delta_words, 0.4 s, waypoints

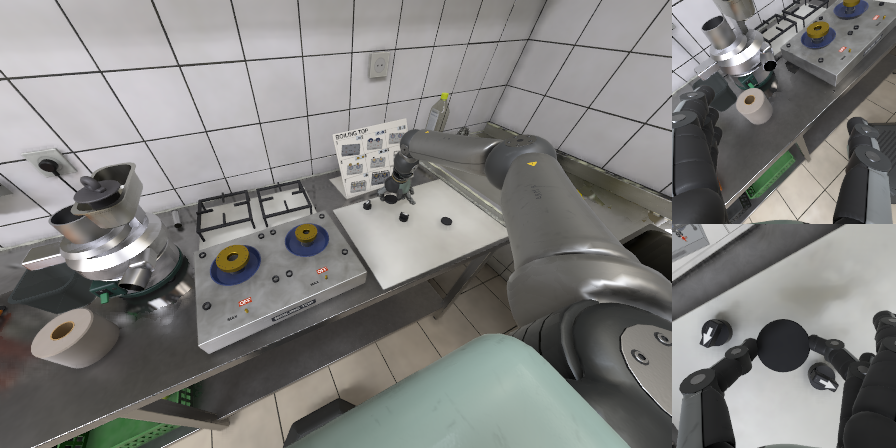R 228 577 724, 3 93 37, 100 -3 0, 46, tips 0 -34 144, 23 88 140, 0 30 146, -23 87 141. L -528 313 -65, 13 51 85, 90 30 -32, 126, tips 0 76 145, 23 -74 147, 0 -74 147, -23 -74 147. Base. Head -24 45. Camera 1473, 0 71 71, 100 0 0

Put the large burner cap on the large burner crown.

R left 81 up 34 near 53 ccw 9 close 15t500534487i500490505m500452475r500502498 L left 1 B500500500
